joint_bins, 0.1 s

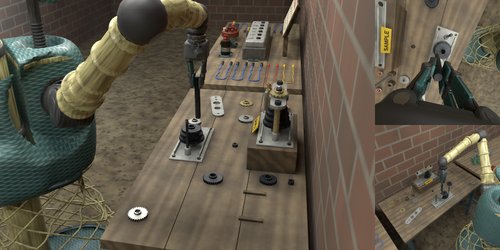R joints 169 50 28 128 -50 -76 0, 511 -285 261, 0 0 -100, -73 69 0, 18. Torso joints 500. Base. Camera -232 -1479 784, 45 77 -44, 86 -51 -3

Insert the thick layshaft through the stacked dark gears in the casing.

126 132 132 131 125 125 132 1 128 128 128 128
